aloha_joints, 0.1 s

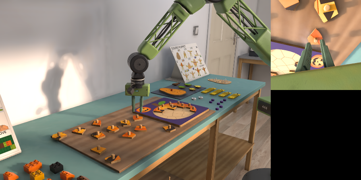R joints 8 45 95 0 40 -71, 903 -116 46, 0 0 -100, 89 -45 0, 25. Torso joints 557. Base. Camera 1265 1012 497, -29 -92 -28, -95 30 0
[0.136, 0.785, 1.662, -0.003, 0.691, -1.241, 0.24, 0.557, 0.000, 0.000, 0.000]

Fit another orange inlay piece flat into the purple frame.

[0.136, 0.789, 1.662, -0.003, 0.688, -1.241, 0.24, 0.557, 0.000, 0.000, 0.000]
